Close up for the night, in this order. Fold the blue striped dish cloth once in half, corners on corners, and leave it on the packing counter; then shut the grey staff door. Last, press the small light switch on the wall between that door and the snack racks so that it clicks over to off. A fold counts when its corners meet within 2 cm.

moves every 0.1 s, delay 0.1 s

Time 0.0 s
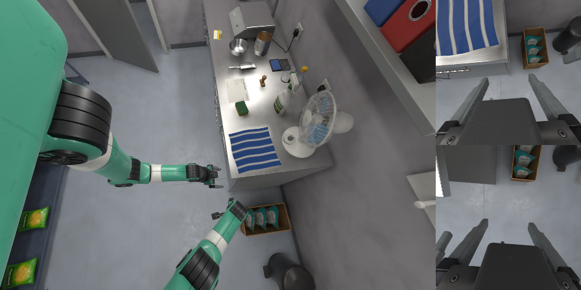C568 R517717243500600500513500401080e488613211 L504716284548588506513500401080e425626273 E583569

hold
E492500
E472499
E442498
E409497
E379496
E355495
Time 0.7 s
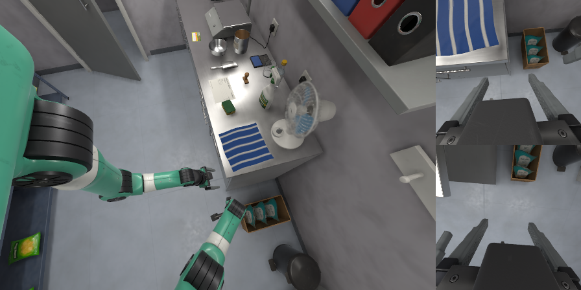C568 R515717246500600500531500405080e492613209 L495716284546588515531500405080e419626259 E572568

E340495
E335494
E340495
E355495
E379496
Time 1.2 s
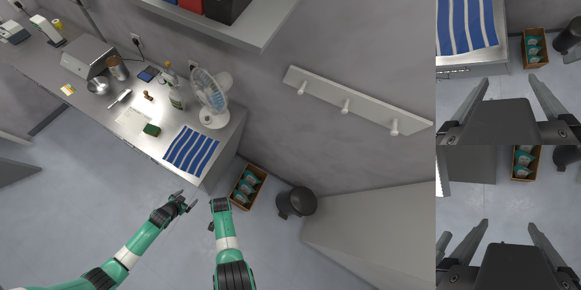C566 R501718252500600500589500455080e511614210 L460717265522588543589500455080e424627194 E527567

E410497
E446498
hold
hold
hold
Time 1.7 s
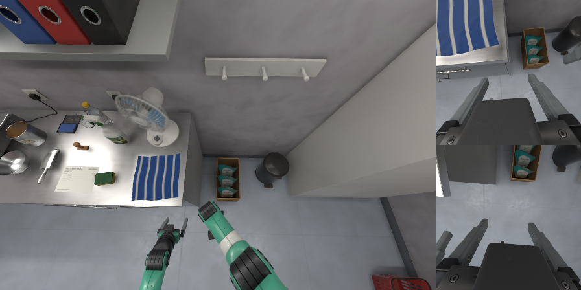C566 R492718250500600500600500499080e520614217 L450717243500588548600500499080e449627164 E501566

hold
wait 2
R507499511502503499497 L506499508500503500497
R515497523505506499491 L514497517501506500491
R527494539508510498500 L525495530501511500500
R537491550511513497486 L534493537501514500493
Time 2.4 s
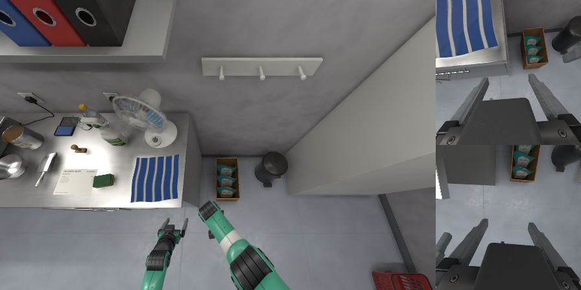C566 R493718252501600501600499498080e520613218 L451717245501588548600500498073e450627165 E500566

R546489556513515496500 L542491541501516500500
R551487557514516495494 L547488542502517499494
R555486555514516495500 L552487539502517499500
R558484553514517494495 L555485536502518499495
R561483550514517494500 L558484532501518499500
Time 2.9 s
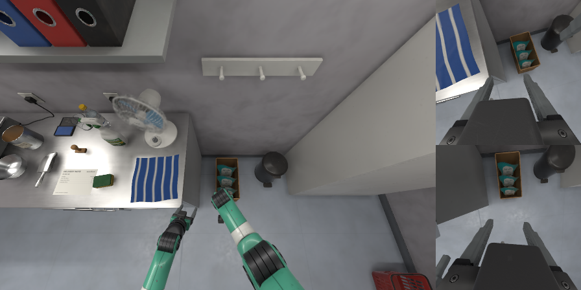C566 R509714272506598516598497480060e528615221 L466713259510587549598500479060e449629177 E500566

R564482546514517494495 L560483529501518499495
R566481542514517493500 L562482525501517499500
R568479538514517493495 L564480522501517499494
R569478534513517493500 L566479518501517499500
R570477531513517493495 L567477515501517499495
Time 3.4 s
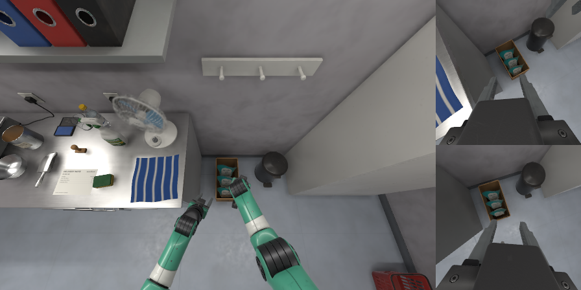C566 R533707290519593530590495458045e536616223 L488707270522586547590500457044e453629190 E500566

R571476526513517492500 L568477510501517499500
R572475523513516492495 L569475506502517498495
R573473518512516491500 L570474502501517498500
R574472515512516491495 L571473498501517498495
R575471511512517491500 L571472494501517499500
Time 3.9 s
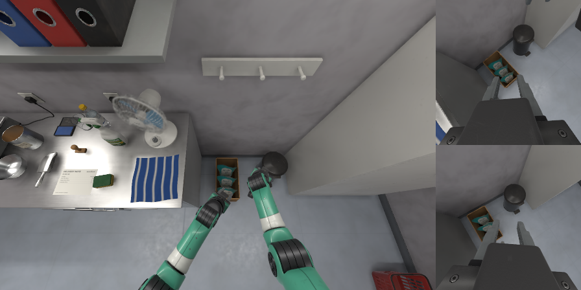C566 R560698300535585539579496439035e544618222 L514698275533584542579500439034e462626200 E500566

R574471506512516491496 L570471490501517499497
R569473502511515492500 L565473487501516499500
R562475499509514492500 L558474486501514498500
R551478498508512493500 L547479486501512499500
R539482498506509494500 L537483489501509499500
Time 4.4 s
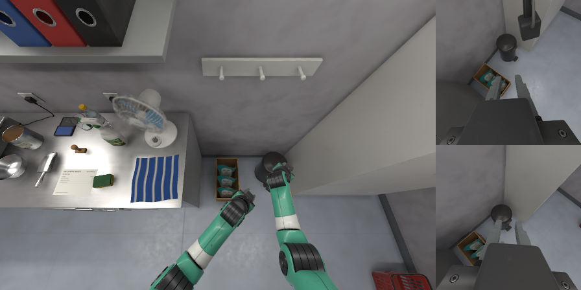C566 R587688303552575542564499423026e551619221 L539688272542584535564500423026e473622207 E500566

R525489498504506496500 L524489492500506499500
R513494498502503498497 L513494495500503499497
R505497499501501499497 L505497498
R502499499500500500497
R501500500500500500500 L500500500
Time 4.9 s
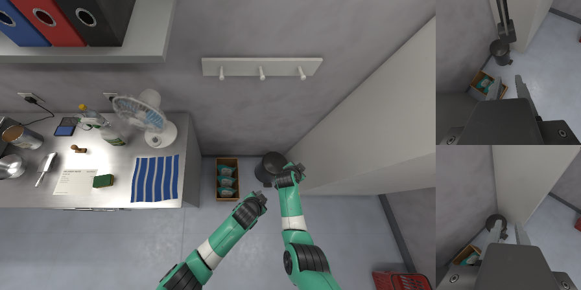C566 R597683302559570542558500418025e554619220 L549683268546583533558500418025e477619208 E500566

hold
hold
hold
B500500501
B501504509
B502511525
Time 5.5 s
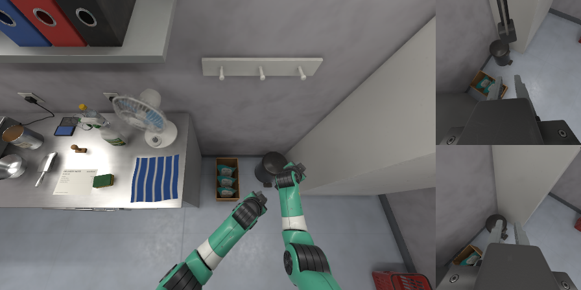C566 R597683302559570542558500418023e554619220 L549683268546583533558500418023e477619208 E500566

R498500500 B502520543
B503526558
B503530567
B504531571
B503530568
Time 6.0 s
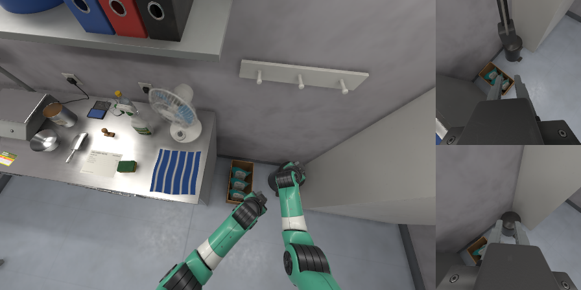C565 R597683302559570542558500418023e556619218 L549683269546583533558500418023e480619208 E500566

B503527560
B502521546
B502513529
B501505514
B503505513
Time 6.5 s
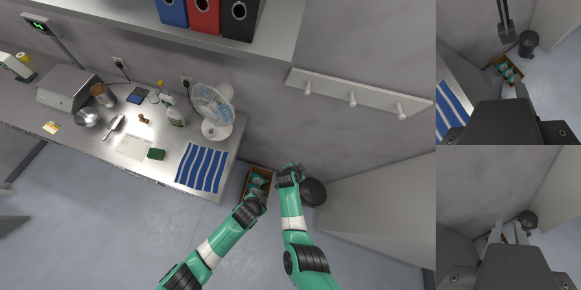C566 R597683302559570541558500418023e554619220 L549684268546583532558500418023e478619208 E500566

B506510527
B510518546
B512524560
B514528568
B514529571
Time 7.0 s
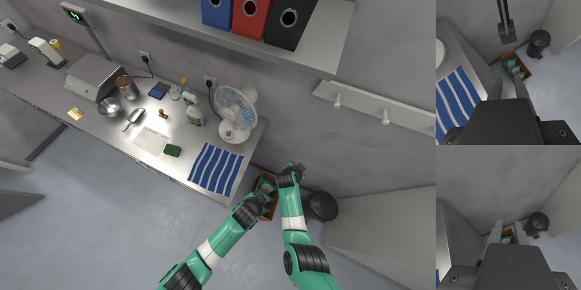C565 R597683302559570542558500418023e556619218 L549683269546583533558500418023e479619207 E500566

B513527567
B511523558
B509517543
B506510526
B503504512
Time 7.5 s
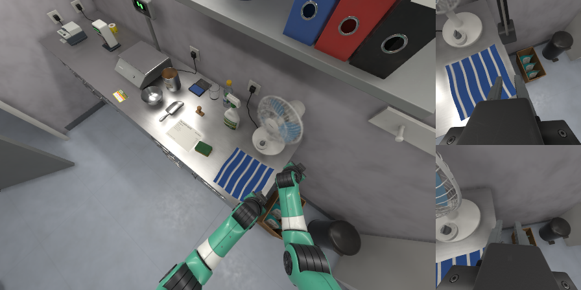C565 R597683302559570541558500418023e555619219 L549684269546583532558500418023e478619207 E500566

B505503515
B511507530
B518513549
B522518563
B524520570
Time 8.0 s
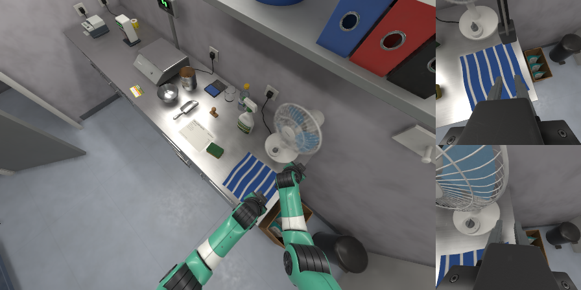C566 R597683302559570542558500418023e555619218 L549683268546583533558500418023e479619207 E500566

B525520571
B523518566
B519515555
B514510540
B508505522
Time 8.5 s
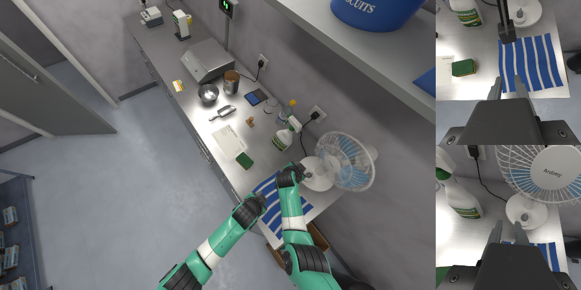C565 R597683302559570541558500418023e555619219 L549684269546583532558500418023e478619207 E500566

hold
hold
hold
hold
hold
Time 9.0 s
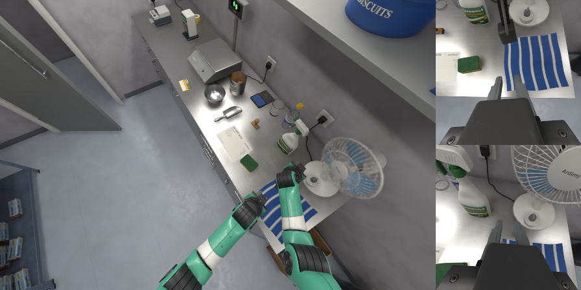C566 R597683302559570542558500418023e554619220 L549683268546583533558500418023e477619208 E500566

hold
R500504500e500504500 L500504500e500504500
R500509500e500509500 L500509500e500509500
R500517500e500517500 L500517500e500517500
R500524500e500523501 L500524500e500523500
R500532500e500526502 L500532500e501527501
R500535500e500527503 L500535500e501528501
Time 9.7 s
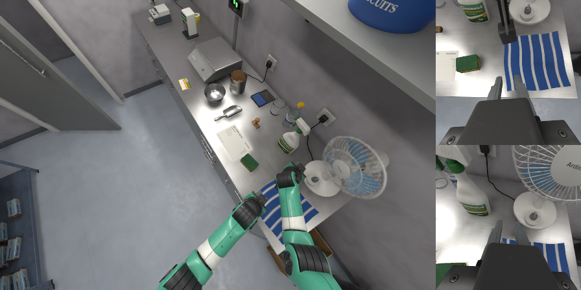C565 R597683302559570542558500418023e554619220 L549684268546583533558500418023e477619208 E500566

R500534501e500528503 L500534500e501529501
R500532500e500529501 L500532500e500530500
R500530500e500530500 L500530500e500530500
R500530500e500530500 L500530500e500530500
R500529500e500530500 L500529500e500530500
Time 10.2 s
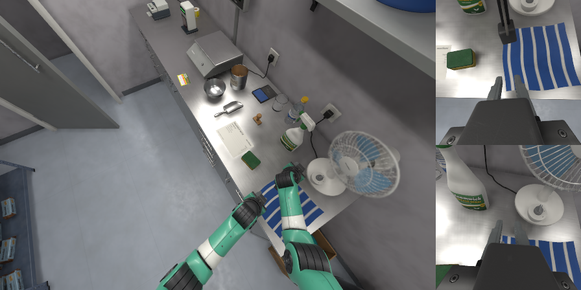C566 R597685302559570542558500418023e554619221 L549685268546583533558500418023e478619208 E500566

R500529500e500530500 L500529500e500530500
R500529500e500530500 L500529500e500530500
R500529500e500530500 L500529500e500530500
R500530500e500530500 L500530500e500530500
R500529500e500530500 L500530500e500530500
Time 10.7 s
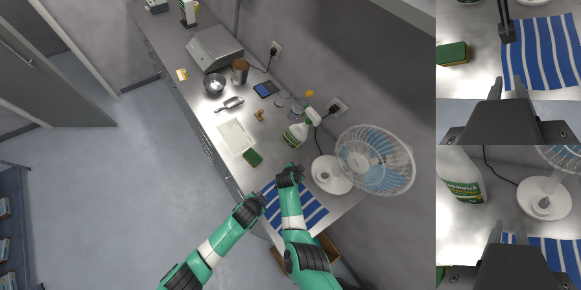C566 R597685302559570542558500418023e554619221 L549685268546583533558500418023e478619208 E500566

R500530500e500530500 L500530500e500530500
R500529500e500530500 L500529500e500530500
R500528500e500530499 L500528500e500530500
R500524500e500531498 L500524500e499530499
R500518500e500526497 L500518500e499525499
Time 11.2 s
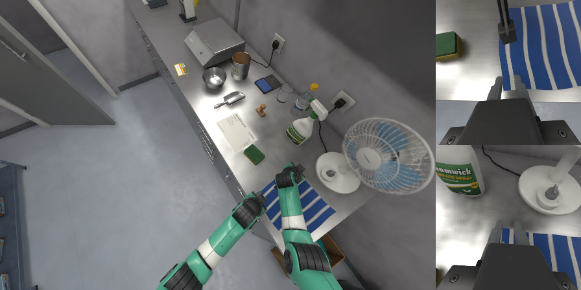C566 R597685302559570542558500418023e554619221 L549685269546583533558500418023e478619208 E500566

hold
hold
hold
hold
R500506498499501502500 L499506499499501502500
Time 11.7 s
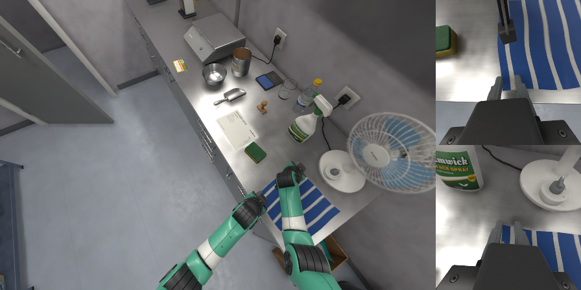C566 R597683302559570542558500418023e554619220 L549683269546583533558500418023e477619208 E500566

R500510497497502503500 L498510498498501503500
R501513496496502506500 L498513498497502504500
R501513498495501507500 L499513499497501505500
R500510498 L499509500
R500506499 L500506500
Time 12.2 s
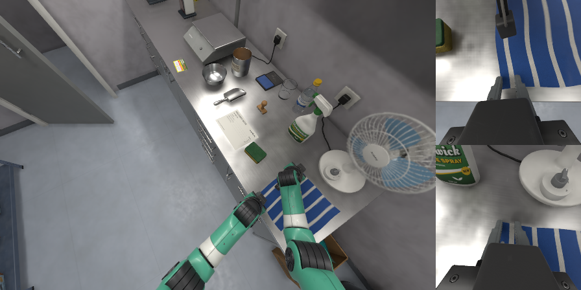C566 R597687301555574538556500417023e555618222 L549687268543585530556500417023e479618209 E500566

L500503500499500501500
L500501500
hold
hold
R500501500
R500503500 L500503500
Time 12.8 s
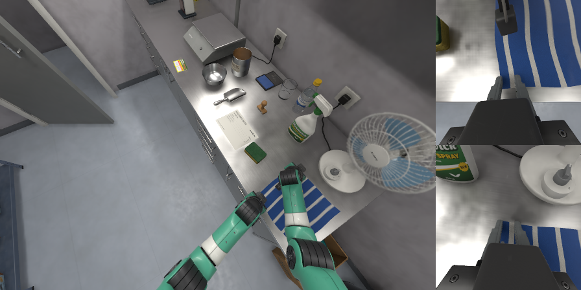C566 R597688301554576537556500417023e555617223 L549688268542586529556500417023e480617211 E500566

R500506500 L500506500
R500507500 L499508499
hold
R499505498499500501500 L498506498
R499504497499500501490 L498505497499500501490
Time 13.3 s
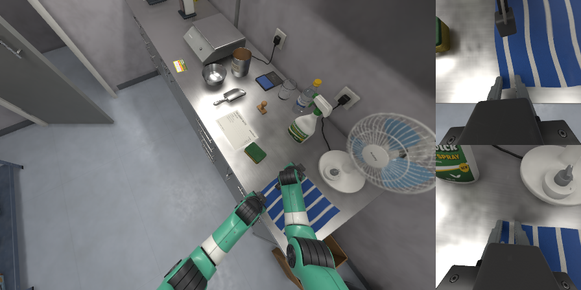C565 R597688302554575537557500417023e555617224 L549688268542586529556500417023e480617211 E500566

R501504495499500501490 L500504495499500501490
R503503492499500501490 L501503493499500501490
R503503492499500501493 L501503492499500501493
R502503492499500501493 L501503493499500501493
R501503495
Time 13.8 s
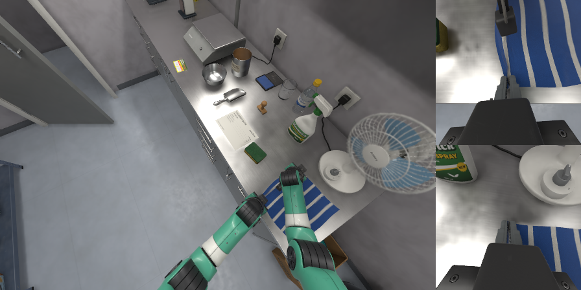C565 R598688301554576537557500418003e555618222 L550688267542586529557500418003e481617210 E500566

R500503496499500500495 L499503497500500501495
R500503497
hold
hold
hold
R501497496503501499500 L499497497502500499500
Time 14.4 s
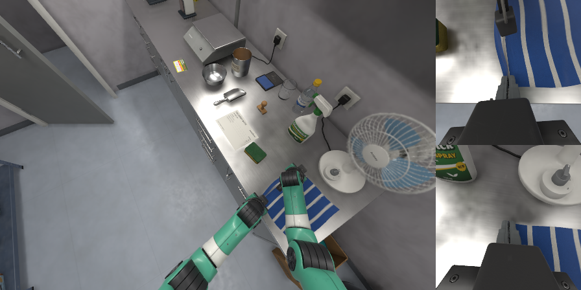C565 R598688300554576537557500418002e556618222 L550688267542586529557501418002e481617210 E500566

R501489495507501497500 L500489495505501497500
R503477492512501495500 L502477492511501495500
R506466490516501494500 L506466490516501493500
R510461485518502497500 L509460486520502494500
R513461480518502500500 L512460481521502495500
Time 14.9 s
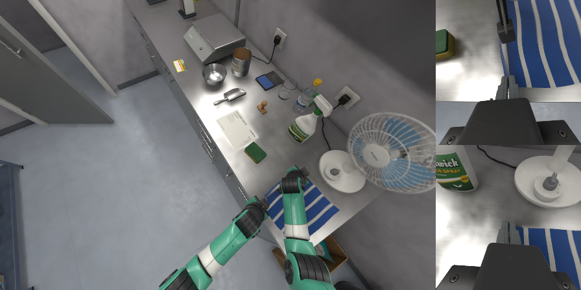C565 R599682298557569545556507418002e554622214 L551682265546580538556507417002e477621205 E500566

R516467477516501503500 L514467478520502498500
R516476477514501505500 L515476477517501500500
R512486483510500504500 L512486483511501501500
hold
hold
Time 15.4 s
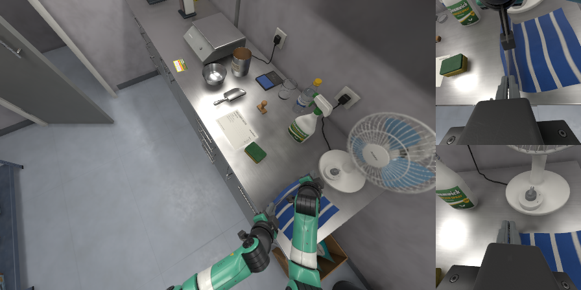C566 R604671290555562556554525420002e554628198 L556671257548569554555524420002e473625195 E500566

L501500499501500500500
hold
hold
hold
B499499500
B492495500
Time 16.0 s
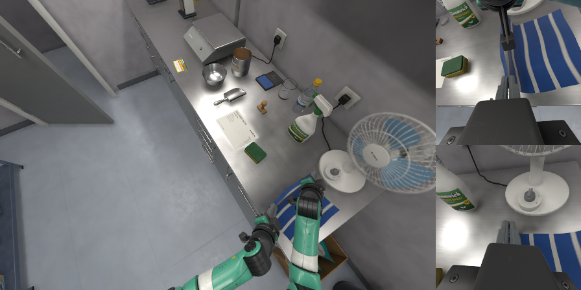C566 R604671290555561557554526420002e554628197 L556671257548569554555525420002e473625194 E500566

B479487500
B465479500
L501500497 B457473500
B456473500
B463477500
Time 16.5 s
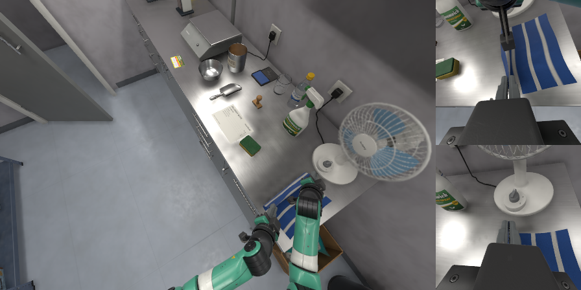C566 R604671290555561557554526420002e554628197 L556671257548569554554525420002e473625194 E500566

B475485500
hold
hold
hold
R500500500
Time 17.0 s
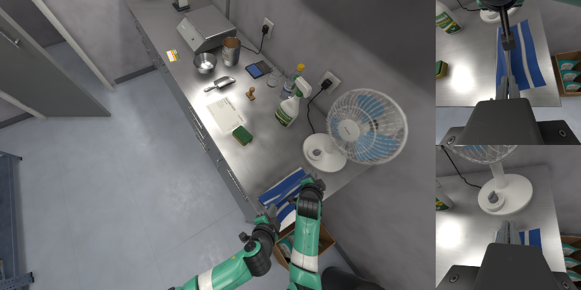C566 R604671290555561557554526420002e554628197 L556671257548569555555525420002e473625194 E500566

hold
hold
hold
hold
hold
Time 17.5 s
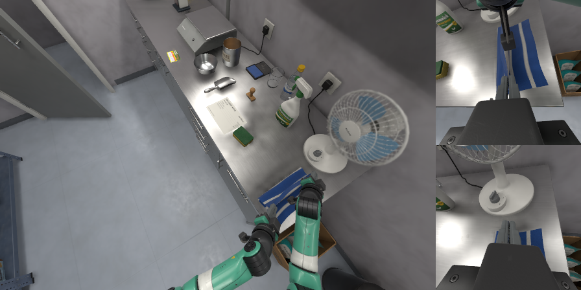C566 R604671290555561557554526420002e554628197 L556671257548569554555525420002e473625194 E500566

hold
hold
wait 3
R503503498500499503500 L503503497502500501500
R506507495500498506500 L506506494504500502500
R509512492500497511500 L510511490506500504500
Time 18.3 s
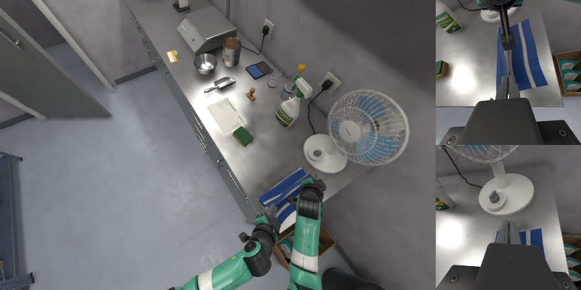C565 R605671290554562557554526420002e554628196 L556671257548568555554526420002e473625194 E500566

R512515490500496515500 L513514487508500505500
R513517489500495518500 L513517486508500506500
R513518489500494519500 L514518486509500506500
R513518489501493519500 L514518486509500506500
R512518489502494518500 L513519486510500505500
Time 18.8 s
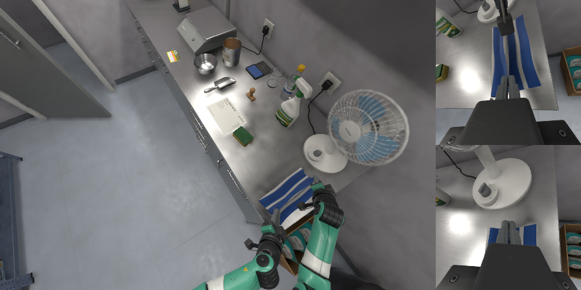C566 R609677286537571559552537423002e557628196 L561677252543566562553537424002e478623193 E500566

R511516490503495514500 L513517487509501504500
R510514492504497510500 L511515488508501504500
R508511493504499506500 L509512491506501503500
R506508495504500504522 L506509493504501503522
hold
